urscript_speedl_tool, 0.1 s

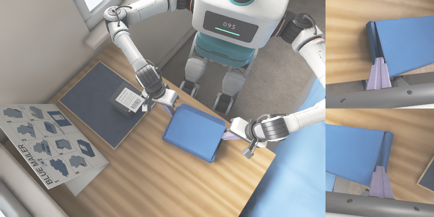R 0 826 303, 30 94 -15, -84 33 42, 0. L 214 825 199, -30 94 15, -85 -34 41, 0. Base. Camera 932, -4 93 37, 100 5 0

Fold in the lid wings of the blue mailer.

speedl(in_tool([0.024, -0.012, -0.065, 0.00, 0.00, 0.00]), a=5) # right
rq_move(255) # right
speedl(in_tool([0.016, 0.015, -0.065, 0.00, 0.00, 0.00]), a=5) # left
rq_move(255) # left
set_base([0.000, 0.000, 0.00])
